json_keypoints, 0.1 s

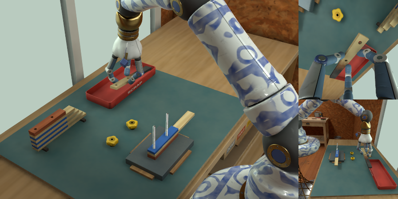R 616 -202 978, 11 0 -99, 99 1 11, 39, tips 0 -18 146, 27 17 146, -27 16 147. Base. Camera -34 610 1638, 46 -67 -58, -83 -56 -1
{"arm": {"points": [602.8, -201.7, 1097.4, 586.5, -202.1, 974.9, 644.8, -201.4, 981.2], "thumb": [0.0, -18.4, 145.7], "index": [27.5, 16.9, 146.3], "middle": [-27.0, 15.9, 147.0]}, "base": [0.0, 0.0, 0.000]}

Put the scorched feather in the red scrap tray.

{"arm": {"points": [640.1, -223.2, 1077.5, 636.4, -223.8, 955.5, 679.8, -223.2, 962.1], "thumb": [0.0, -12.7, 143.4], "index": [25.7, 13.7, 145.6], "middle": [-26.2, 12.5, 146.5]}, "base": [0.1, 0.1, 0.000]}
